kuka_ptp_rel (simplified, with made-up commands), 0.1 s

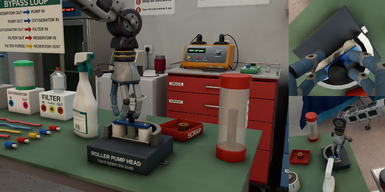R joints 30 5 117 0 58 -82, 641 -211 139, 0 -1 -100, 61 80 -1, 39, tips 18 -27 147, 18 28 146, -18 27 147, -18 -27 147. Torso joints 416. Base. Camera -42 -624 352, 87 45 -20, 46 -89 0

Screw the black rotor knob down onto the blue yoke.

PTP_REL {A1 0.48, A2 0.33, A3 -0.39, A4 0.01, A5 0.47, A6 -12.96}
GRIP(39.2)
